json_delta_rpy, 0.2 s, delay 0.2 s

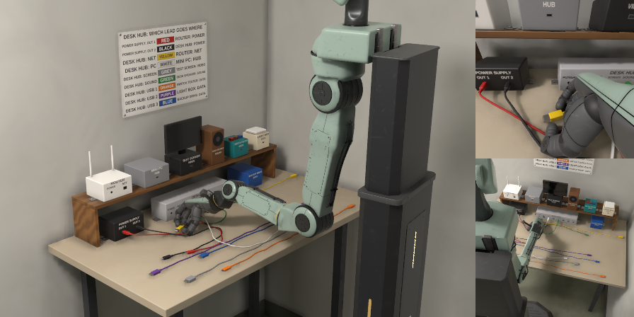R 664 8 780, 29 49 -82, 90 -42 7, 19, tips 23 30 128, 23 84 131, 8 52 90, -14 49 80. Base. Camera -765 1601 1760, 56 -76 -32, -80 -59 0

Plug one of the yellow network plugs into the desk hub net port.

{"arm": {"position": {"x": 3.4, "y": -6.5, "z": 16.3}, "rotation": {"roll": -0.2, "pitch": 0.3, "yaw": 4.2}, "grip": 0.10, "thumb": {"thumb_x": 1.4, "thumb_y": 6.5, "thumb_z": -0.5}, "index": {"index_x": 0.2, "index_y": -2.3, "index_z": 0.0}}, "base": {"forward": -0.1, "left": 0.0, "turn_left": 0.0}}
